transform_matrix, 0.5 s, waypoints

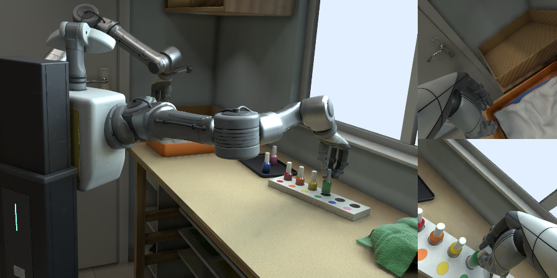R 399 -703 94, 0 0 -100, 92 -39 0, 8, tips 16 35 134, 25 60 136, 6 60 135, -11 54 131. L 571 37 167, -5 -9 -99, -54 -84 11, 28, tips 15 -28 134, 25 -72 135, 6 -73 136, -11 -73 131. Base. Camera -917 -1008 517, 85 47 -25, 50 -87 5
right matrix: 0.390 0.921 -0.004 0.399 0.921 -0.390 -0.001 -0.703 -0.002 -0.004 -1.000 0.094; gripper: 0.008; thumb: 0.016 0.035 0.134; index: 0.025 0.060 0.136; middle: 0.006 0.060 0.135; ring: -0.011 0.054 0.131
left matrix: 0.840 -0.540 -0.054 0.571 -0.543 -0.835 -0.091 0.037 0.004 0.106 -0.994 0.167; gripper: 0.028; thumb: 0.015 -0.028 0.134; index: 0.025 -0.072 0.135; middle: 0.006 -0.073 0.136; ring: -0.011 -0.073 0.131
base: 0.000 0.000 0.000

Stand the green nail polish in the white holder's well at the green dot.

right matrix: 0.390 0.921 -0.004 0.400 0.921 -0.390 -0.001 -0.704 -0.002 -0.004 -1.000 0.086; gripper: 0.000; thumb: 0.016 0.043 0.131; index: 0.024 0.053 0.134; middle: 0.006 0.059 0.135
left index: 0.025 -0.073 0.135
